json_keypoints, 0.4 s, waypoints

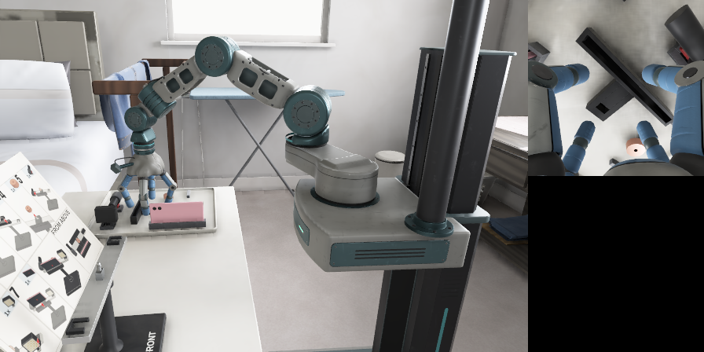R 570 -298 39, 0 0 -100, 3 -100 0, 90, tips 0 -55 158, 54 0 157, 0 54 157, -55 0 157. Base. Camera 324 803 533, -9 -93 -35, -100 9 2
{"arm": {"points": [569.5, -297.4, 158.6, 568.4, -242.5, 38.5, 571.3, -352.7, 38.7], "thumb": [0.0, -55.1, 157.7], "index": [54.4, 0.0, 157.4], "middle": [0.0, 54.2, 157.2], "ring": [-54.5, 0.0, 157.4]}, "base": [0.0, 0.0, 0.000]}

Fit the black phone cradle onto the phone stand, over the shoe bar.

{"arm": {"points": [569.1, -296.0, 142.4, 568.2, -240.9, 22.3, 570.8, -351.6, 22.5], "thumb": [0.0, -55.0, 157.8], "index": [54.8, 0.0, 157.4], "middle": [0.0, 54.6, 157.2], "ring": [-54.9, 0.0, 157.4]}}
